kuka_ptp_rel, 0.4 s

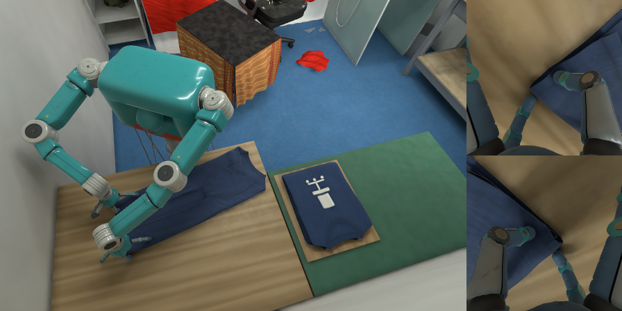R joints 78 30 -85 90 -100 76 30, 445 -74 16, 1 -2 -100, -69 -72 1, 35, tips 0 -24 123, 96 0 109, 0 24 123, -96 0 108. L joints 83 7 -81 26 -90 75 -100, 599 73 17, 2 -1 -100, -70 -72 -1, 36, tips 0 24 123, 96 0 108, 0 -25 123, -96 0 108. Torso joints 413. Base. Camera 652 545 1132, -48 -16 -86, -33 94 0

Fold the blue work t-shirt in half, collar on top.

R: PTP_REL {A1 -0.20, A2 -0.19, A3 -0.08, A4 -0.43, A5 0.03, A6 -0.17, A7 -0.56}
R: GRIP(35.4)
L: PTP_REL {A1 -0.16, A2 -0.64, A3 0.01, A4 -1.24, A5 0.04, A6 -0.19, A7 -0.66}
